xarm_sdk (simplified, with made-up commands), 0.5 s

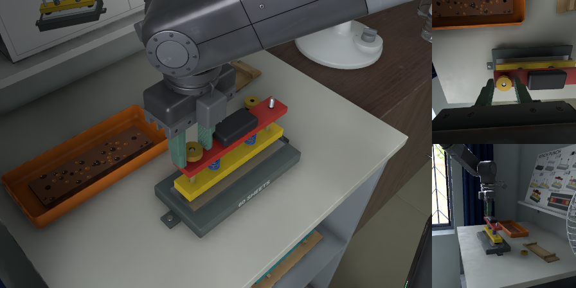R 505 139 130, 0 0 -100, -22 -98 0, 38. Camera 273 478 576, 34 -59 -73, -85 -53 3
arm.set_servo_cartesian([505.2, 139.0, 130.2, 179.7, 0.0, -12.7])
arm.set_gripper_position(293)

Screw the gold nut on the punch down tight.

arm.set_servo_cartesian([505.0, 139.2, 129.6, 180.0, -0.2, -13.2])
arm.set_gripper_position(0)
